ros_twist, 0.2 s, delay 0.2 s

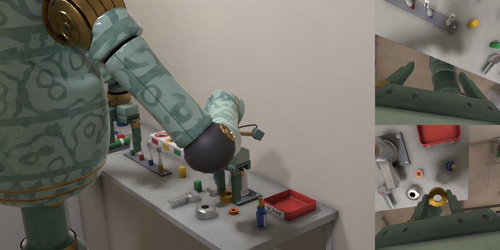R 358 -232 87, 1 0 -100, -10 -100 0, 43. L 357 171 128, 0 0 -100, 0 -100 0, 110. Base. Camera -538 -1107 669, 63 71 -31, 73 -68 -7

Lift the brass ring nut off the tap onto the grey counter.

right_twist: {linear: {x: -0.001, y: 0.002, z: -0.097}, angular: {x: 0.00, y: 0.00, z: 0.00}}
right_gripper: {position: 0.033}
left_twist: {linear: {x: 0.000, y: 0.000, z: 0.000}, angular: {x: 0.00, y: 0.00, z: 0.00}}
left_gripper: {position: 0.110}
cmd_vel: {linear: {x: 0.000, y: 0.000}, angular: {z: 0.00}}
